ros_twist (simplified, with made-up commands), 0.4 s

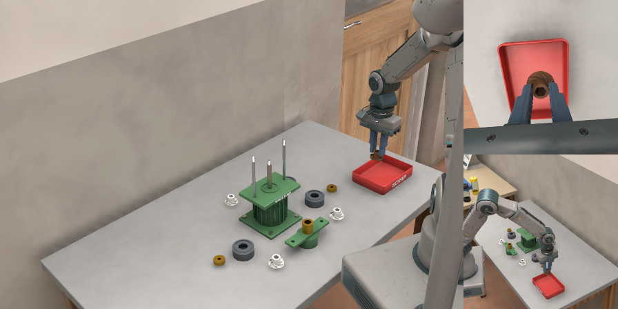R 516 -102 891, 0 0 -100, 92 38 0, 21. Camera -646 733 1719, 82 -26 -51, -34 -94 -6

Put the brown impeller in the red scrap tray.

twist: {linear: {x: 0.005, y: -0.038, z: -0.030}, angular: {x: 0.00, y: 0.00, z: 0.00}}
gripper: {position: 0.000}
